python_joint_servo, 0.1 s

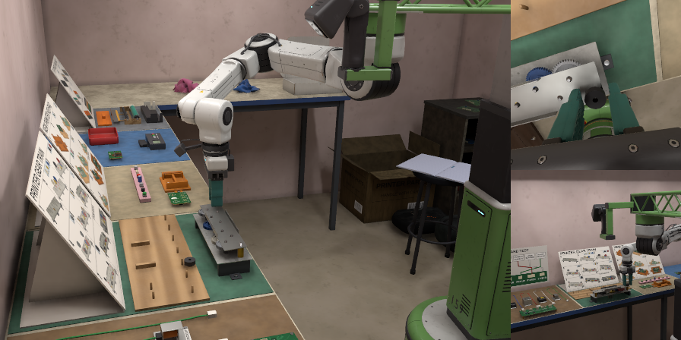R joints 61 94 -110 115 -95 71 51, 701 -45 81, 0 -1 -100, 4 -100 1, 33. Torso joints 457. Base. Camera 806 1259 626, -15 -93 -34, -99 15 2
arm.servo_j([1.070, 1.638, -1.913, 2.004, -1.659, 1.236, 0.893])
arm.gripper.move(0.033)
torso.move(0.457)
base.move(0.000, 0.000, 0.000)

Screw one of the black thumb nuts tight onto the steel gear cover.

arm.servo_j([1.062, 1.655, -1.928, 2.005, -1.652, 1.214, 0.437])
